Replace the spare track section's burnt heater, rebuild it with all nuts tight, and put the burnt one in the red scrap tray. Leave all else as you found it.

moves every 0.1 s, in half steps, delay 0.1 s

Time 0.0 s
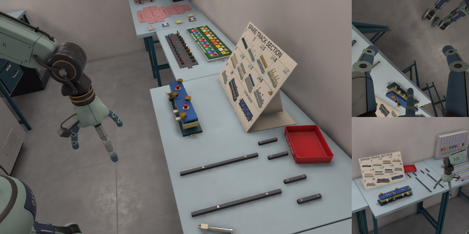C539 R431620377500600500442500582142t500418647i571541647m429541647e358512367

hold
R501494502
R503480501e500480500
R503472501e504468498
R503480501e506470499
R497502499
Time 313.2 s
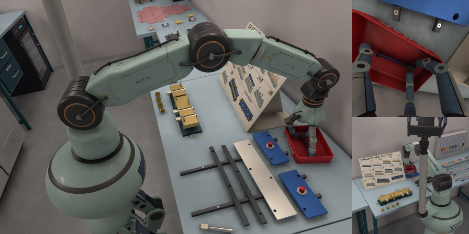C539 R591664407500600501506499600075t500408642i519511647m480508647e512569400

hold
hold
hold
hold
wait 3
R500484500t500502501i497498499m512507499
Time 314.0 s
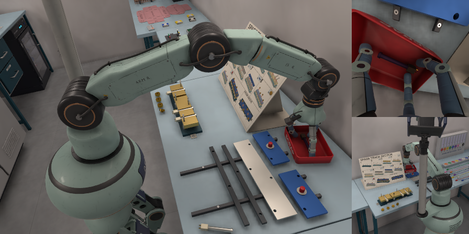C539 R591664407500600501506499600078t500408642i520511647m475506646e512569400

R500464500i496497498m517508498
R499452498500502500500i497498499m512505499
R496456495500506500500m500499500
R490470491498510501500i501501501m494497501
R493488494498508501500
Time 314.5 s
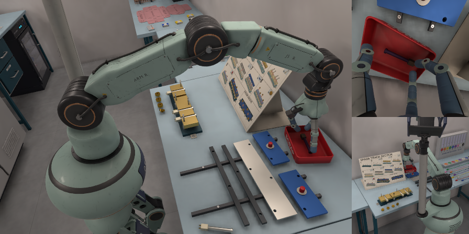C539 R591655407500600501509499600070t500410643i518509646m486512646e509562400

R497498499
hold
R500500500
R497498497500504500500
R489494489500512500500
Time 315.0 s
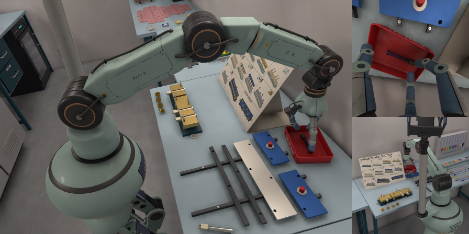C539 R590654406500600500512500599072t500410643i518510646m482511647e509561399

R475490478500526500500
R454492459500552500500
R437492444500578500500
R429494437500594500500
R428496439500602500500
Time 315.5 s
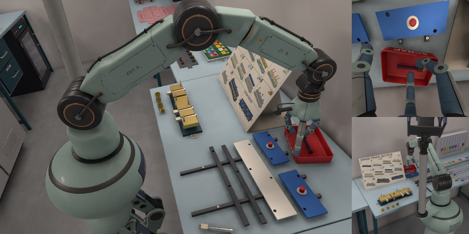C539 R579652396501600500557499582072t500410643i518510646m482511647e501546394

R433498444501604502500
R436500447501606502500
R439500450499604503500
R441498453499606503500
R443498453498606501500
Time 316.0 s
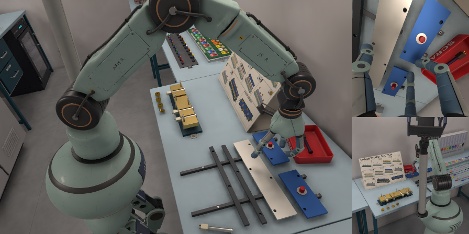C539 R561652380500600500600500497072t500410643i518510646m482511647e493535387

R444500454500606500500
R444500456501606502500
R444500456501604502500
R444502456498606501500
R444500456498604501500
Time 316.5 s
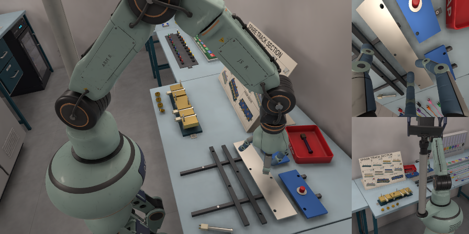C539 R545652368500600500551500414072t500410643i518510646m482511647e485528381

R444500456500606500500
R442500455500606500500
R441500453501604502500
R441502453501604502500
R438502451498606501500
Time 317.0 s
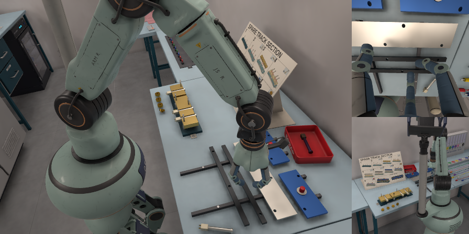C539 R529652355500600501454501411072t500410643i518510646m482511647e478523375

R434500448498606501500
R429500446501606502500
R426500443501602502500
R426502443499592503500
R432500447498578501500
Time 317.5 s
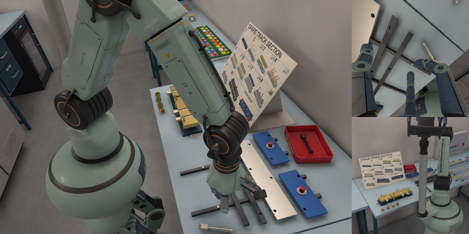C539 R510653340500600501401500490072t500410643i518510646m482511647e470519368

R445500458498556501500
R462500473499534503500
R483500486499514503500
hold
hold
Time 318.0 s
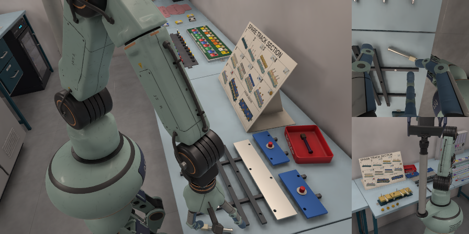C539 R500652331500600500404500527072t500410643i518510646m482511647e466518364

R501502502500500500500
hold
R500500500
hold
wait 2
R500516500500494500500
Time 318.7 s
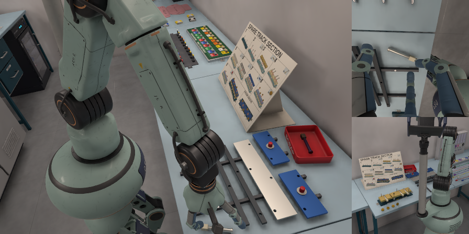C539 R500653332500600500404500527072t500410643i518510646m482511647e466518364

R499530503499490498500
R499538503499488498500
R499538503500488500500
R499534503500492500500
R498528501
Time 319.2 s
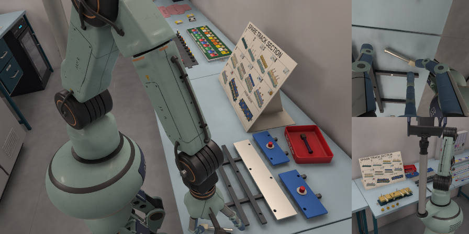C539 R500661332500600500402500518072t500410643i518510646m482511647e472523360

R498520501
R500516500
hold
R500502500
hold
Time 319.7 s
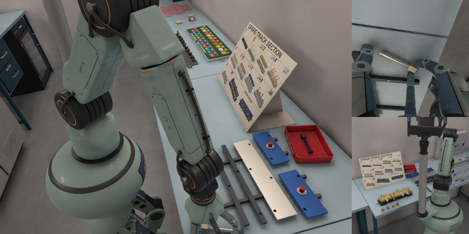C539 R500665332500600500402500518072t500410643i518510646m482511647e474525359

hold
Ri487493496m513492496
Ri484491493m516490493
Ri484491492m515490492
Ri482492489m517492489
Ri482495490m518495490
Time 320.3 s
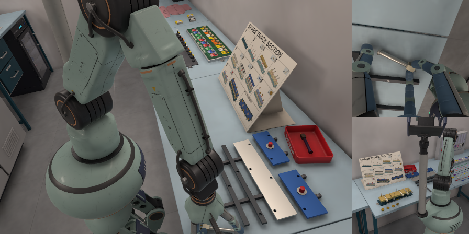C539 R500665332500600500402500518061t500410643i512503644m487503644e474525359

Ri483498491
Rm518498491
hold
hold
R500496500
R500490500
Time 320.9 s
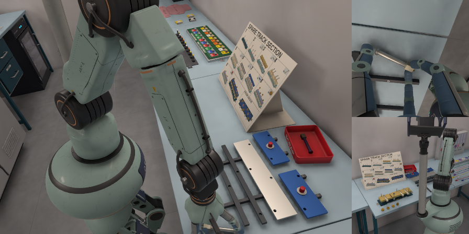C539 R500665332500600500402500518061t500410643i512501643m488501644e473525359

R500482500
R499474503500498500500
R498470512500488500500
R497468523500474500500
R495470545500454500500
